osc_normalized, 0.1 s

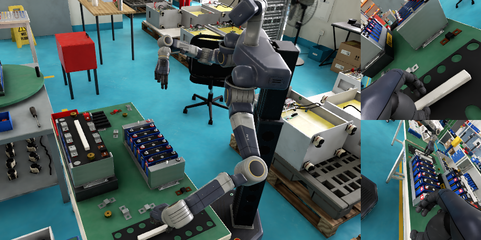R 414 -226 233, 0 0 -100, 0 100 0, 35, tips 15 22 125, 24 71 126, 6 72 125, -10 40 66, -22 39 60. L 331 532 23, 0 0 -100, -53 85 0, 27, tips 15 -27 123, 23 -68 125, 6 -70 124, -10 -40 65, -22 -40 59. Base. Camera 290 1222 962, 1 -83 -55, -100 -5 6

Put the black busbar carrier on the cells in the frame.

[0.000, 0.000, 0.000, 0.000, 0.000, 0.000, 0.28, 0.000, 0.000, 0.000, 0.000, 0.000, 0.000, 0.000, 0.000, 0.000, 0.000, 0.000, 0.000, 0.000, 0.000, 0.000, 0.000, -0.001, -0.003, 0.000, 0.000, 0.000, 0.34, 0.000, 0.000, 0.000, -0.006, -0.005, 0.005, 0.000, 0.000, 0.000, 0.000, 0.000, 0.000, -0.001, 0.002, 0.006, 0.000, 0.000, 0.000]
